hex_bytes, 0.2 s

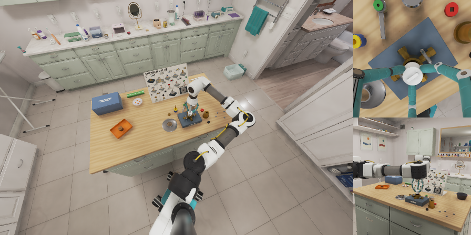R 115 843 569, 0 100 -1, 70 0 -72, 31, tips 0 -20 199, 19 11 200, -19 12 199. Base. Head -59 58. Camera 1838, 0 85 52, 100 0 0

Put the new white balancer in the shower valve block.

80780080B80B805803E8F800800800800800800800800800800800800800800
